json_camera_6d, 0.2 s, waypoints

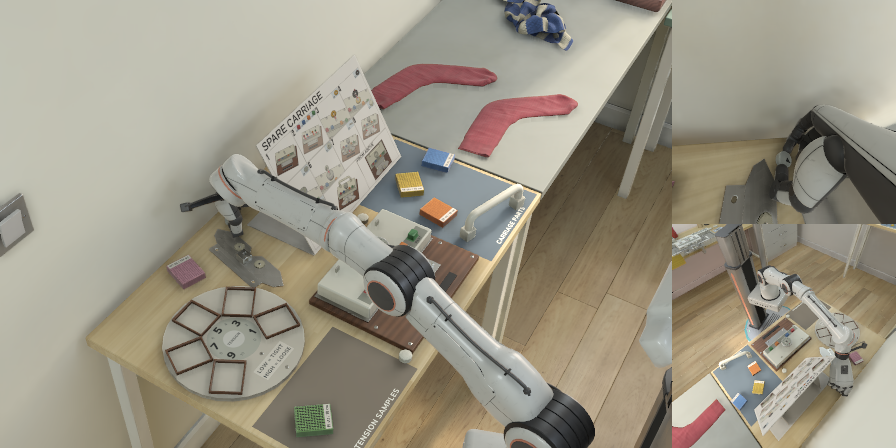R -236 -6 1997, 6 66 75, -28 -71 65, 10, tips 24 43 154, 25 88 156, 9 61 96, -14 57 85, -30 57 77. Base. Camera 1391, 1 -72 -70
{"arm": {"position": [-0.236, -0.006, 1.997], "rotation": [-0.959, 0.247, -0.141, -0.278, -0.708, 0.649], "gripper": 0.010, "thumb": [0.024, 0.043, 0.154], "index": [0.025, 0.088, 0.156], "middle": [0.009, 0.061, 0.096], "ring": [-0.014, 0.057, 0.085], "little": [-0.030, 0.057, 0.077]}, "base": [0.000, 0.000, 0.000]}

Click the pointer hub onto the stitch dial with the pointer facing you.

{"arm": {"position": [-0.236, -0.005, 1.996], "rotation": [-0.961, 0.243, -0.131, -0.269, -0.714, 0.646], "gripper": 0.000, "thumb": [0.025, 0.049, 0.153], "index": [0.026, 0.084, 0.155], "middle": [0.009, 0.061, 0.093], "ring": [-0.015, 0.058, 0.082], "little": [-0.030, 0.058, 0.074]}, "base": [0.000, 0.000, 0.000]}
